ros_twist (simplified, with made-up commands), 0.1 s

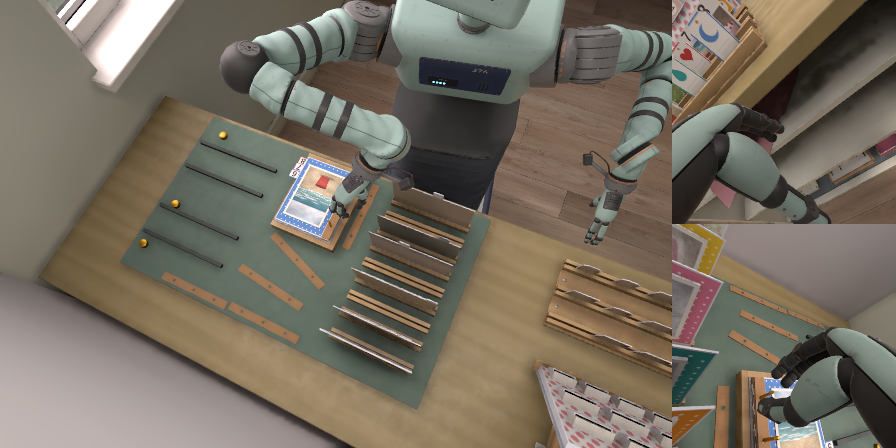R 468 -167 927, 3 3 -100, 67 -75 0, 22, tips 13 22 105, 18 56 106, 4 56 105. L 287 384 720, -1 0 -100, -100 0 1, 81, tips 13 10 103, 18 -89 104, 3 -90 105. Base. Camera 839 -5 1832, -34 -19 -92, -26 96 -10

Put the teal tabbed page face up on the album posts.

right_twist: {linear: {x: 0.060, y: 0.104, z: 0.053}, angular: {x: -0.08, y: 0.01, z: 0.74}}
right_gripper: {position: 0.022}
right_thumb: {thumb_x: 0.000, thumb_y: 0.000, thumb_z: 0.000}
right_index: {index_x: 0.000, index_y: 0.000, index_z: 0.000}
right_middle: {middle_x: 0.000, middle_y: 0.000, middle_z: 0.000}
left_twist: {linear: {x: 0.000, y: 0.000, z: 0.000}, angular: {x: 0.00, y: 0.00, z: 0.00}}
left_gripper: {position: 0.081}
left_thumb: {thumb_x: 0.000, thumb_y: 0.000, thumb_z: 0.000}
left_index: {index_x: 0.000, index_y: 0.000, index_z: 0.000}
left_middle: {middle_x: 0.000, middle_y: 0.000, middle_z: 0.000}
cmd_vel: {linear: {x: 0.000, y: 0.000}, angular: {z: 0.00}}
